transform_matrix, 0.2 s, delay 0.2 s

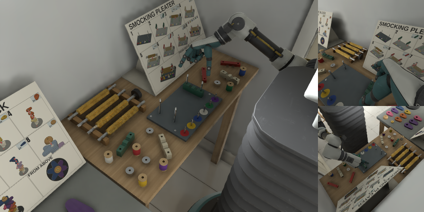R 451 -167 129, -11 50 -86, 98 21 0, 67, tips 15 -9 124, 15 103 124, 6 43 74, -10 41 66, -21 39 59. Base. Camera 66 612 789, 40 -58 -71, -80 -60 3
matrix: -0.185 0.977 -0.106 0.451 0.838 0.213 0.502 -0.167 0.513 0.004 -0.858 0.129; gripper: 0.067; thumb: 0.015 -0.009 0.124; index: 0.015 0.103 0.124; middle: 0.006 0.043 0.074; ring: -0.010 0.041 0.066; little: -0.021 0.039 0.059
base: 0.000 0.000 0.000

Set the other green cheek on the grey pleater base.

matrix: -0.184 0.977 -0.106 0.450 0.838 0.212 0.503 -0.167 0.514 0.004 -0.858 0.130; ring: -0.010 0.040 0.066
base: 0.000 0.002 0.031
